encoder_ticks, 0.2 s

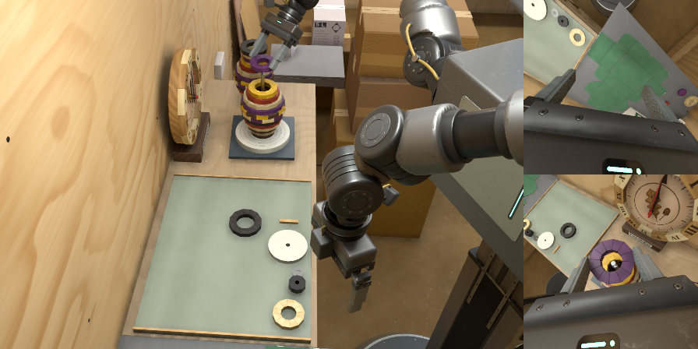R joints 26 122 -90 95 22 40 -95, 268 -710 292, 66 25 -71, 36 -93 0, 70. L joints 146 0 -135 110 -31 39 -161, 453 60 396, 0 0 -100, 0 100 0, 110. Torso joints 913. Base. Camera 741 461 1091, -26 -66 -70, -93 37 0
2348,3441,1021,3133,2296,2507,966,70,3705,2044,508,3301,1699,2497,213,110,913,0,0,2048

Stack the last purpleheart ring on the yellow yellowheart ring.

2357,3416,1000,3120,2305,2501,959,52,3704,2043,509,3300,1699,2498,213,110,913,0,0,2048
